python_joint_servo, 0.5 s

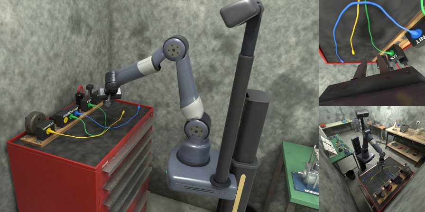R joints 6 27 92 -46 48 85, 540 -169 113, 29 -57 -77, 89 45 0, 32. Torso joints 538. Base. Camera 118 1097 695, 10 -91 -41, -99 -15 8
arm.servo_j([0.104, 0.465, 1.601, -0.803, 0.837, 1.487])
arm.gripper.move(0.032)
torso.move(0.538)
base.move(0.000, 0.000, 0.000)

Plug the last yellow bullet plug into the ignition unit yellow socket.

arm.servo_j([0.285, 0.529, 1.610, -0.847, 0.863, 1.651])
